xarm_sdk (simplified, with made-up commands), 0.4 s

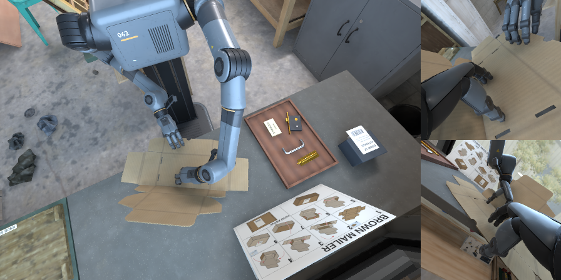R 352 -29 816, 39 7 -92, 91 14 39, 62, tips 17 8 124, 27 86 125, 6 86 125, -16 86 121. L 550 -12 818, 0 -2 -100, 38 93 -1, 84, tips 17 4 124, 28 -97 126, 6 -95 124, -17 -100 121. Base. Camera 770 68 1690, -38 5 -92, 30 95 -7
right.set_servo_cartesian([352.3, -29.4, 815.5, 156.8, -0.5, 99.0])
right.set_gripper_position(545)
right.move_thumb(16.9, 8.1, 123.6)
right.move_index(27.1, 85.8, 124.9)
right.move_middle(5.6, 86.4, 124.5)
right.move_ring(-16.1, 86.4, 121.0)
left.set_servo_cartesian([549.8, -12.1, 817.6, -179.2, 0.6, 157.8])
left.set_gripper_position(743)
left.move_thumb(16.8, 4.4, 124.1)
left.move_index(28.1, -97.0, 125.7)
left.move_middle(5.6, -95.2, 123.9)
left.move_ring(-17.4, -100.2, 121.0)
base.move(0.0, 0.0, 0.0)

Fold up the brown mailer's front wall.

right.set_servo_cartesian([386.4, -38.7, 845.5, 157.0, -0.6, 99.0])
right.set_gripper_position(493)
right.move_thumb(17.0, 7.7, 123.6)
right.move_index(26.9, 86.0, 124.9)
right.move_middle(5.6, 86.3, 124.5)
right.move_ring(-16.4, 85.8, 121.0)
left.set_servo_cartesian([548.8, -11.0, 804.8, -179.2, 0.3, 157.9])
left.set_gripper_position(779)
left.move_thumb(16.8, 5.4, 124.1)
left.move_index(27.9, -98.2, 125.5)
left.move_middle(5.6, -99.2, 124.9)
left.move_ring(-17.7, -100.2, 121.0)
